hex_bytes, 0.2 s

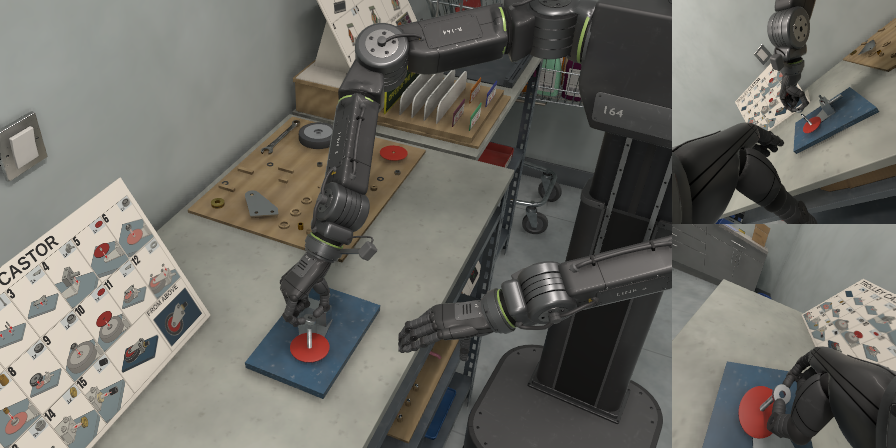R -46 857 850, 10 98 -15, -83 1 -55, 8, tips 14 24 91, 15 52 91, 5 37 53, -9 36 47, -18 35 43. L 152 822 760, -29 96 3, 95 29 -11, 81, tips 13 10 103, 18 -89 104, 3 -90 105, -11 -90 102, -24 -88 86. Base. Camera 938, 0 61 79, 100 0 0

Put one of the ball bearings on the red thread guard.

809802808800800800FFF80080080080880680D800800800800800800800800800800800800800800800000800800800800800800800800800800800800800800800800800800
